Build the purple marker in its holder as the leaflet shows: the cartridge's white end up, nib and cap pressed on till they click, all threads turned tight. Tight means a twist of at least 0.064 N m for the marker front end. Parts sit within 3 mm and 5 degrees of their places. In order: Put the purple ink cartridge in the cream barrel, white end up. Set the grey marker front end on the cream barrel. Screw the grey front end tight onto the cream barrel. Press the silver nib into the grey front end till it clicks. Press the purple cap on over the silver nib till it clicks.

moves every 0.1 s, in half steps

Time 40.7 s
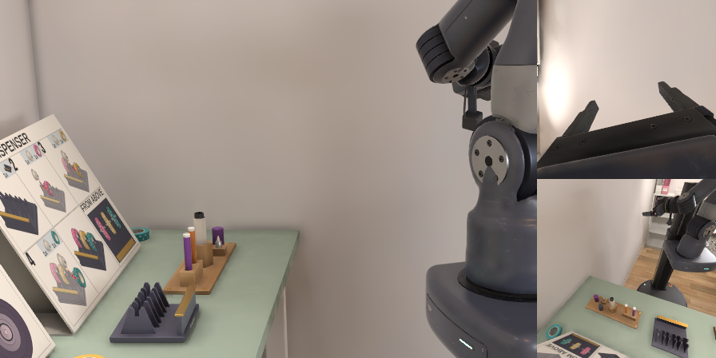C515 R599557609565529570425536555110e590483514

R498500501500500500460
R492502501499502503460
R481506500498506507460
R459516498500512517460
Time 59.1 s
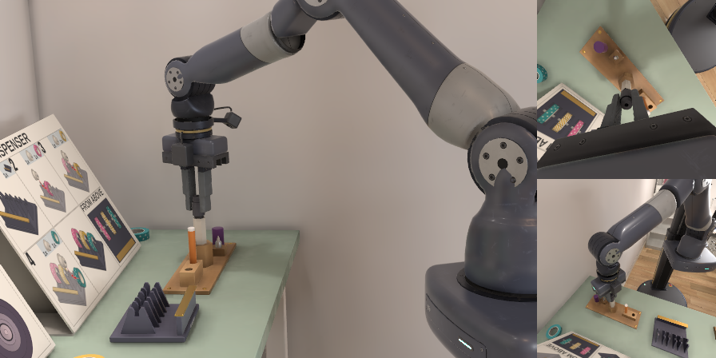C515 R463611627499600500579501438020e524516579

R502502499498604501500
R500502500498604501500
R499500498500604500500
R501500497500606500500
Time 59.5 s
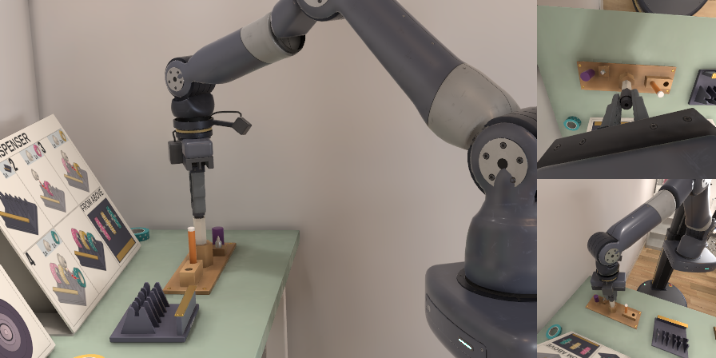C515 R463611627500600500513500401020e523516579

R501500497501602502500
R502500499500586500500
R500500500500566500500
R499500498500536500500
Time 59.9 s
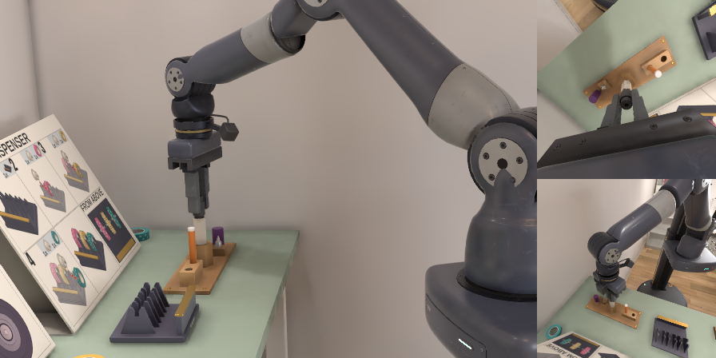C515 R463611627499600500457500410020e524516579

hold
R499500498500502500500
hold
hold
R502500499501500502511
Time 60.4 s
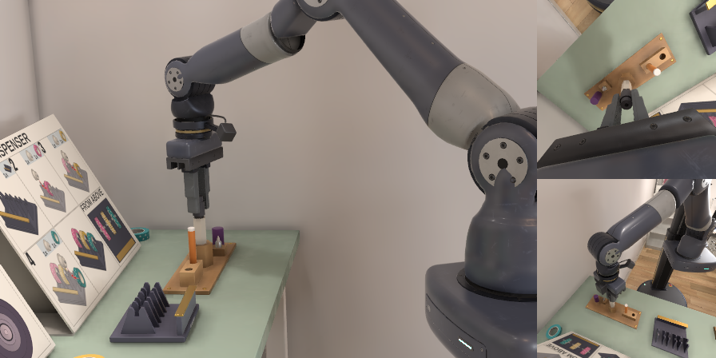C515 R463611627500600500455500411020e523516579

hold
hold
hold
R501498497500494500500
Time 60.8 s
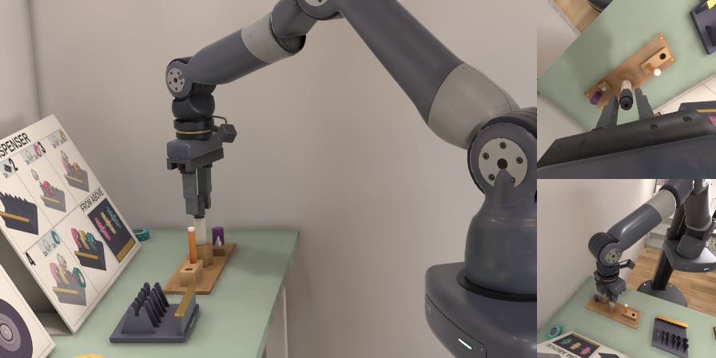C515 R463611627499600500455500411031e524516579

R501498497500472500500
R500498500500448500500
R500498500500420500500
R502498499500400500500
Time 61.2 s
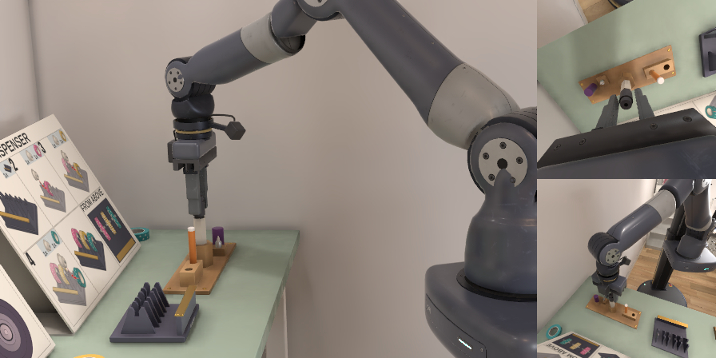C515 R463611627499600500490500401031e524516579

R502498499500390500500
R502498499500390500500
R502498499500388500500
R501498497500388500500
